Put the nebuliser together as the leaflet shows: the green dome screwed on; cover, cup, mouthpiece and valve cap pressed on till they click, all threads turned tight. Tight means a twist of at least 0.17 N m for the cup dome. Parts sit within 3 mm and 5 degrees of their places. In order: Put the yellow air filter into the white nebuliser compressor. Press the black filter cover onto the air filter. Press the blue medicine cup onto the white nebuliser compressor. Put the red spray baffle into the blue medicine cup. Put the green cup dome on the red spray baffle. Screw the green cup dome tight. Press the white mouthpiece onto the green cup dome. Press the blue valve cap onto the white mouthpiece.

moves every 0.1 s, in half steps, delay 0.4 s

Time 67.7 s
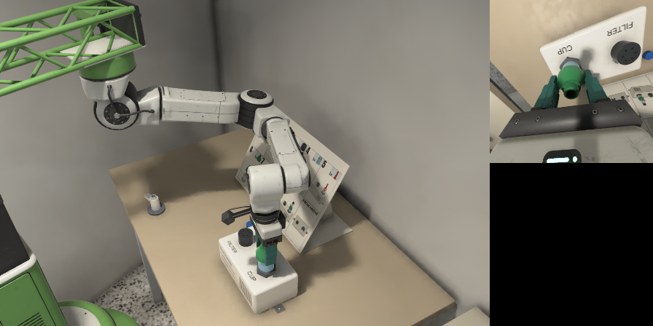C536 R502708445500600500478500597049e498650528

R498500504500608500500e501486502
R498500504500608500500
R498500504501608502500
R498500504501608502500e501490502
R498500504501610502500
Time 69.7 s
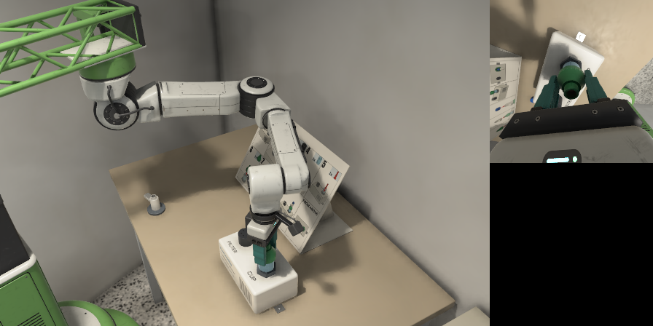C536 R501709445499600500445500417049e499641527

hold
R501500502500500500510
hold
hold
hold
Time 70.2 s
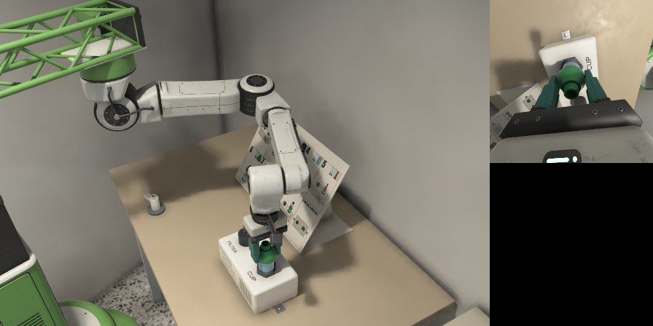C536 R501709445499600500409499459049e499639527

hold
hold
hold
R499498498500472500500
R499498498500430500500
R500500500502402499500
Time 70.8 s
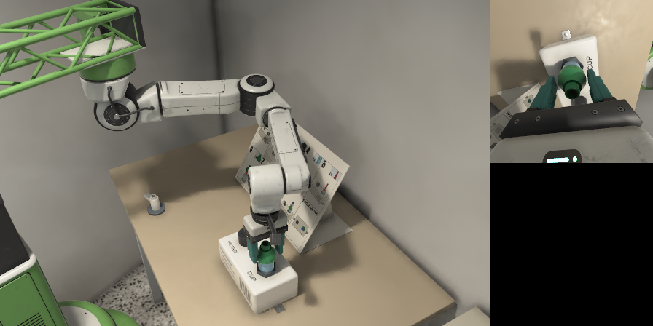C536 R502709446499600500409500459059e499639527

R500500500502396499500e500500500
R500498500500394500500
R500498500500394500500
R500500500500394500500e498508501
R500500500500394500500
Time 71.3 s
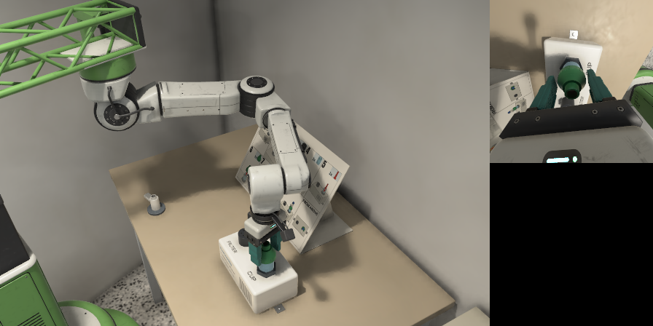C536 R501709445500600500442500419059e499641527

R500500500502394499500e500502500
R500500500502394499500
R499498498500396500500e500504500
R498500501500394500500
R498500501501394502500e500504500
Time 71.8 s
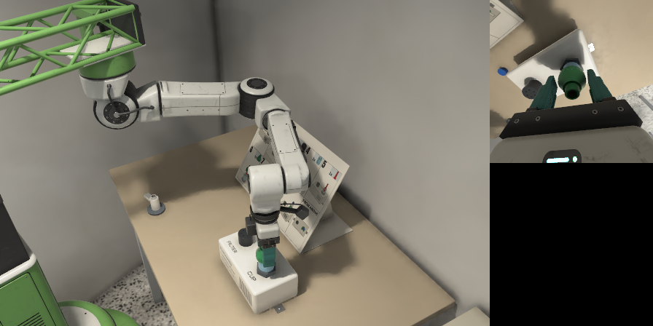C536 R501709446500600500535500406059e499642528

R500500500500394500500
R500500500500394500500
R500500500500394500500e499510498
R500498500500394500500
R499498498500396500500
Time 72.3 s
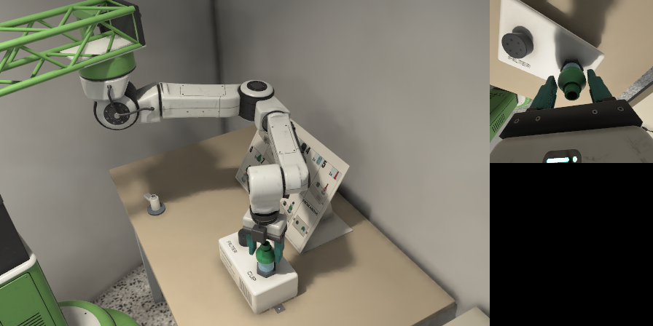C536 R501709446500600500595500468059e499644528

R500500500501396502500e499510498
R500500500501394502500
R500500500502394499500e499508498
R500500500500394500500
R499498498500394500500e498512501
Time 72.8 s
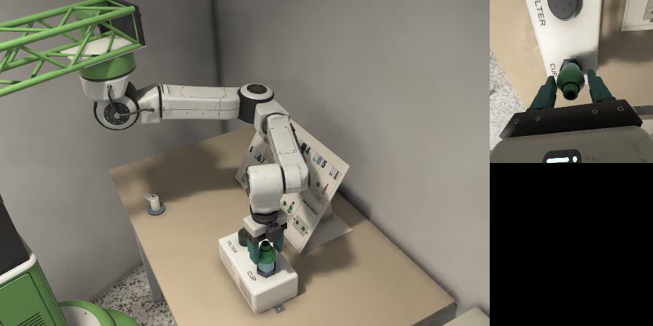C536 R501709446500600500574500568059e498647528

R500500500500394500500
R500498500500394500500e497514497
R500500500500394500500
R500500500500394500500e497512500
R498500501500396500500
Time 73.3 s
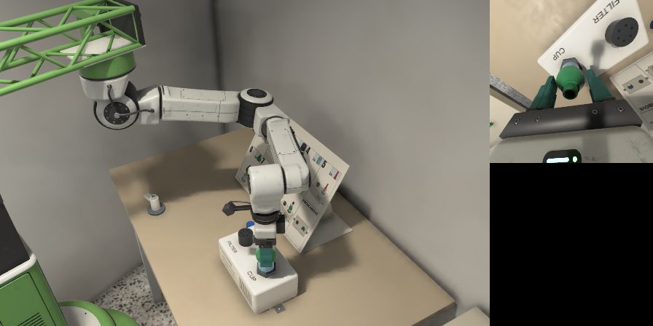C536 R501709446500600500484500599059e498651528

R498498501500422500500
R499500498500464500500
hold
R500500500500500500460
R500500500500500500460
